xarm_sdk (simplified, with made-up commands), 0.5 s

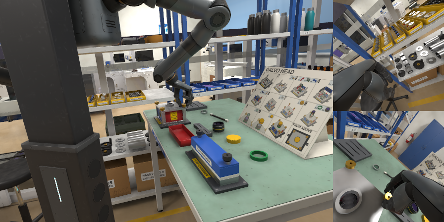R 435 -272 108, 0 1 -100, 60 -80 -1, 18, tips 17 29 124, 25 62 124, 6 66 125, -14 43 58. L 300 375 88, 0 -1 -100, -71 -70 1, 12, tips 16 -32 123, 25 -61 124, 6 -61 125, -13 -40 67. Base. Camera -589 -522 377, 91 31 -28, 30 -95 -8
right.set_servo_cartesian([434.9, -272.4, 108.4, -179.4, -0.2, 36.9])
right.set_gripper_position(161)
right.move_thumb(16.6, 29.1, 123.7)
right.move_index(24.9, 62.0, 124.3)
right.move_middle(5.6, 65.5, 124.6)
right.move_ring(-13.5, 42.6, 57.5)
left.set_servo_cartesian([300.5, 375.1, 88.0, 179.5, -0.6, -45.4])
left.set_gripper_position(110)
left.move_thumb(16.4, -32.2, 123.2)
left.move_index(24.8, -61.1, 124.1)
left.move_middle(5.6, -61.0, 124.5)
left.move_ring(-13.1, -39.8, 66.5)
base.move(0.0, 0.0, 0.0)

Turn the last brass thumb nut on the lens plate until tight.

right.set_servo_cartesian([434.3, -272.7, 108.1, -179.8, 0.4, 26.8])
right.set_gripper_position(61)
right.move_thumb(18.1, 36.9, 121.3)
right.move_index(25.0, 58.9, 123.3)
right.move_middle(5.6, 60.8, 122.4)
right.move_ring(-13.5, 41.5, 60.5)
left.set_servo_cartesian([300.5, 375.0, 88.3, 179.5, -0.5, -45.4])
left.move_thumb(16.4, -32.3, 123.2)
left.move_index(24.6, -61.2, 124.1)
left.move_middle(5.6, -61.1, 124.5)
left.move_ring(-13.2, -39.8, 66.6)
